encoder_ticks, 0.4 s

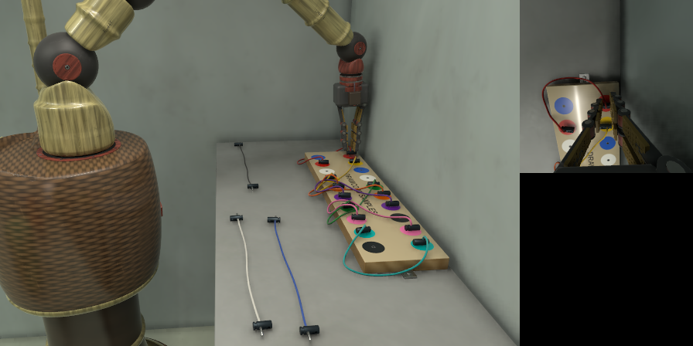R joints -1 43 19 66 -1 48 109, 771 8 63, 6 -2 -100, 96 -29 6, 15. Torso joints 207. Base. Camera 56 -1056 475, 35 86 -37, 93 -37 0
2038,2540,2269,2794,2033,2596,3283,15,207,0,0,2048

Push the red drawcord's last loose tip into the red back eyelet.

2038,2553,2275,2793,2036,2589,3281,14,206,0,0,2048
